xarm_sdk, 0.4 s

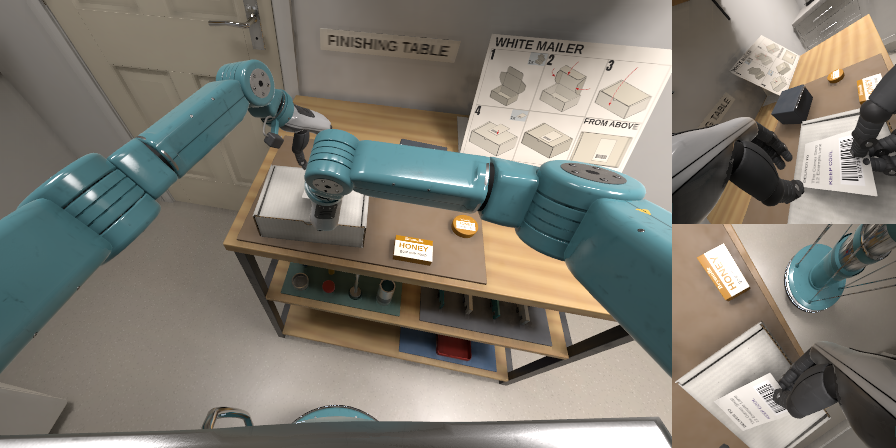R 533 15 928, 84 12 -54, -55 12 -83, 0, tips 15 44 122, 18 54 124, 4 56 124. L 627 31 946, 0 0 -100, -52 86 0, 28, tips 16 -23 124, 21 -67 125, 4 -65 125. Base. Camera 123 -2 1408, 58 -1 -81, -2 -100 0
right.set_servo_cartesian([533.0, 15.0, 928.1, -122.9, 9.5, -87.8])
right.set_gripper_position(0)
right.move_thumb(14.7, 44.5, 121.6)
right.move_index(17.8, 53.5, 124.4)
right.move_middle(3.6, 55.6, 123.9)
left.set_servo_cartesian([626.8, 31.5, 946.4, -180.0, -0.1, -148.9])
left.set_gripper_position(249)
left.move_thumb(15.6, -23.1, 124.4)
left.move_index(21.0, -67.2, 125.3)
left.move_middle(4.2, -65.4, 125.5)
base.move(0.0, 0.0, 0.0)

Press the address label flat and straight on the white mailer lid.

right.set_servo_cartesian([532.9, 15.2, 928.1, -122.9, 9.5, -87.8])
right.move_thumb(18.4, 61.0, 113.9)
right.move_index(19.7, 36.9, 117.0)
right.move_middle(4.5, 52.1, 121.7)
left.set_servo_cartesian([626.7, 31.6, 945.9, -179.9, 0.1, -148.8])
left.set_gripper_position(119)
left.move_thumb(15.0, -30.9, 124.5)
left.move_index(20.9, -59.1, 125.3)
left.move_middle(4.2, -57.3, 125.5)
